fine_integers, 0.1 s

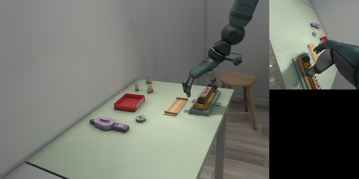R 400 -247 88, -12 -10 -99, 91 -42 -7, 83, tips 15 -3 124, 21 95 125, 4 96 125. Base. Camera 917 450 473, -31 -87 -39, -92 37 -10
39970,-24740,8751,26152,16844,-2518,8335,1517,-259,12438,2139,9535,12538,380,9618,12534,0,0,0

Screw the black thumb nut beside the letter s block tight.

39440,-25408,9477,21932,21079,-6029,8344,1527,-262,12435,2134,9558,12534,386,9643,12534,-1,0,0
